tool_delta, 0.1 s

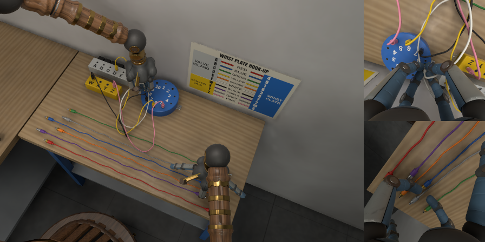R 153 1204 346, 0 100 0, 38 0 92, 21, tips 0 -21 163, 146 0 157, 0 20 163, -145 0 159. L -109 1139 746, 6 100 -1, -75 4 -66, 8, tips 0 15 178, 13 -1 180, 0 -12 179, -14 0 179. Base. Camera 1243, 4 89 45, 100 -5 0

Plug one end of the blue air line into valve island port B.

R500499522500500500501t500500500m500500500r498500499 L502502509499499500492t500485491i476500484m500522486r523500485 B500500500
